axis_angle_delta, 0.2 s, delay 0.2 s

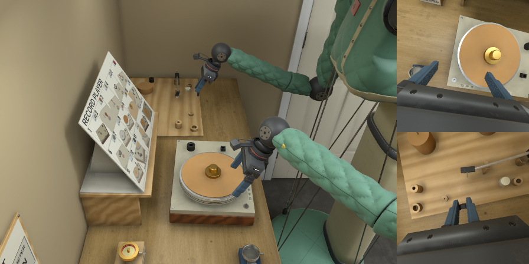R 652 -321 932, 46 2 -89, 6 -100 0, 17. L 517 334 1010, 42 -1 -91, -1 -100 0, 110. Base. Camera 640 1101 1790, 0 -79 -62, -100 -3 4

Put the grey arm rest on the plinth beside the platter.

right position: -2.6 9.7 1.3; rotation: 0.08 -0.16 -0.98 0.7; gripper: 0.0
left position: 0.0 0.1 0.0; rotation: -0.96 -0.28 -0.04 0.1
base: 0.0 0.0 0.0
